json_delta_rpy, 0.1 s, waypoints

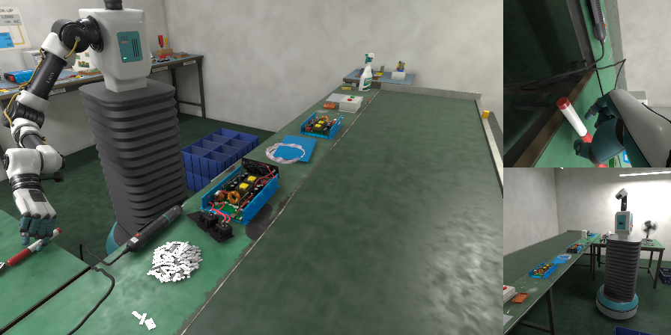R 461 -541 21, 20 -54 -82, 94 35 0, 23, tips 15 21 124, 15 74 125, 6 43 74, -10 40 66, -21 39 60. Base. Camera 1264 -561 556, -61 63 -48, 72 69 0

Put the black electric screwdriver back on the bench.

{"arm": {"position": {"x": 0.6, "y": 0.0, "z": -2.8}, "rotation": {"roll": -0.1, "pitch": -0.1, "yaw": -0.1}, "thumb": {"thumb_x": 0.6, "thumb_y": -0.3, "thumb_z": 0.3}, "index": {"index_x": 0.1, "index_y": 0.3, "index_z": 0.0}, "middle": {"middle_x": 0.0, "middle_y": -0.2, "middle_z": 0.4}, "ring": {"ring_x": 0.0, "ring_y": 0.0, "ring_z": 0.2}, "little": {"little_x": 0.4, "little_y": 0.0, "little_z": 0.4}}, "base": {"forward": 0.0, "left": -0.2, "turn_left": 0.0}}
